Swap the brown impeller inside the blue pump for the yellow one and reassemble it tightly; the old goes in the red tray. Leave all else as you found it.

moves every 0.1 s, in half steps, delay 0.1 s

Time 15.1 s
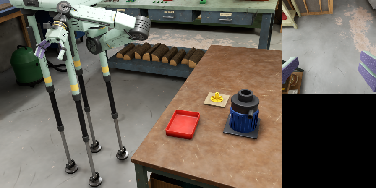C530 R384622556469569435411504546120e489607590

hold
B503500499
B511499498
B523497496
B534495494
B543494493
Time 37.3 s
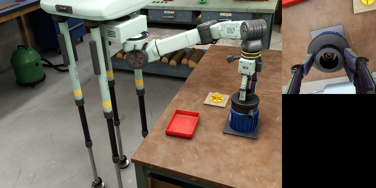C530 R589648494500600500573500568066e569615578

R498500500500528500500
hold
R500500500
hold
R500500500500500500460
R500500500500500500460
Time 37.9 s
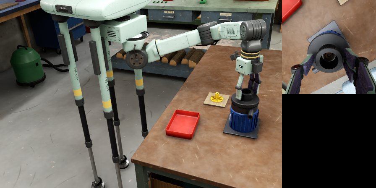C530 R589648494500600500586500551065e569615578

R500500500500500500460
R500500500500500500460
R500500500500500500460
R500500500500500500490
R500500500500500500490
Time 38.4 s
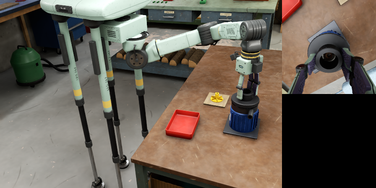C530 R589648494500600500586500551054e569615578

R500500500500500500490
R500500500500482500500
R500500500500450500500
R500500500500422500500
R500498500500404500500
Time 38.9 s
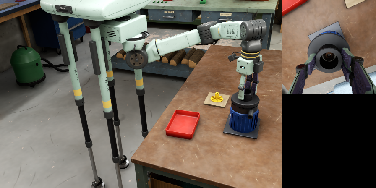C530 R589648494500600500564500577054e569614578

R500498500500394500500
R500498500500394500500
R500498500500394500500
R500498500500392500500
R500498500500390500500
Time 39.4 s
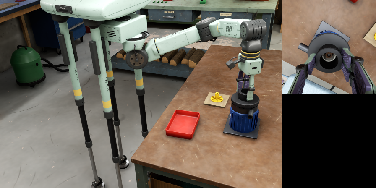C530 R589648494500600500468500595054e567610579

R500498500500392500500
R500498498498390500500
R500498498498390500500
R500498498498392500500
R500496498498392500500
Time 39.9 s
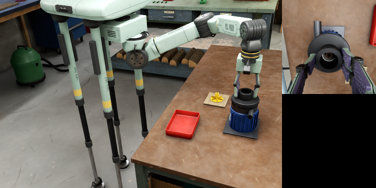C530 R589648495500600500402500520054e566605580

R500496498498394500500
R500496498498392500500e496488501
R502496498498394500500e498496500
R502496498498392500500
R502496498498392500500e502502500
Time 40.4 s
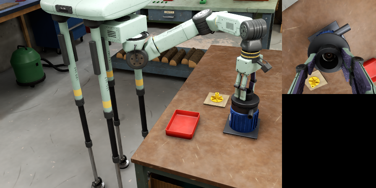C530 R589647495500600500432500427054e564602580

R502496498500392500500
R502496498500392500500e498498500
R502496498498392498500e502504500
R502496498500390498500
R502494500500390498500e498494500
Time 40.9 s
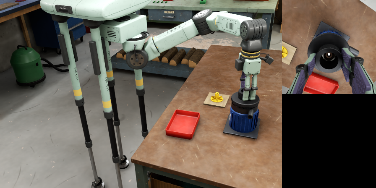C530 R589647494500600500526500404054e564602580

R502494500500398498500e502504500
R502494500500410500500
R502494500500436500500
R502494500500472500500
hold
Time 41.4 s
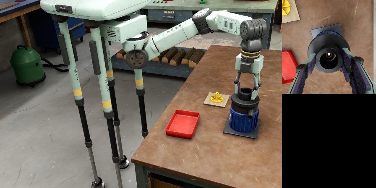C530 R589647494500600500582500442054e564601580

hold
R500500500500500498500
hold
R500500500500500500500
R502490500
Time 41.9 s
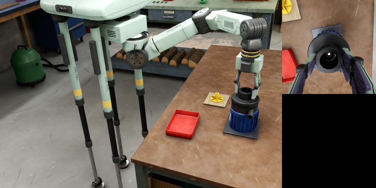C530 R589647494500600500582500442054e564601580

R498476500
R482466490500502500500
R458466475500504500500
R436476462500506500500e494498470
R418490452500508500500e500514463
